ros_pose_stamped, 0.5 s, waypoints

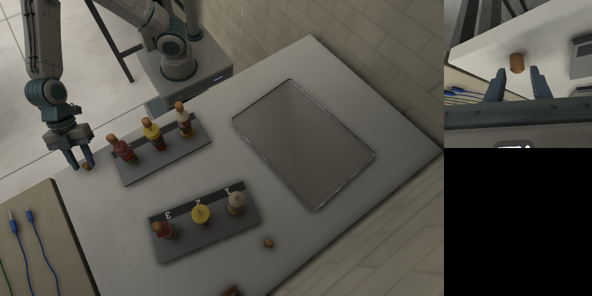R 374 -454 33, 56 -19 -80, 33 94 0, 36. Base. Camera 804 -213 712, -35 20 -92, 51 86 -1
pose: {position: {x: 0.3742, y: -0.4545, z: 0.0333}, orientation: {x: 0.158, y: 0.936, z: -0.051, w: 0.310}}
gripper: {position: 0.0360}
base: {forward: 0.0000, left: 0.0000, turn_left: 0.000}

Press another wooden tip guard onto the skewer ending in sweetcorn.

pose: {position: {x: 0.3744, y: -0.4543, z: 0.0186}, orientation: {x: 0.159, y: 0.936, z: -0.053, w: 0.310}}
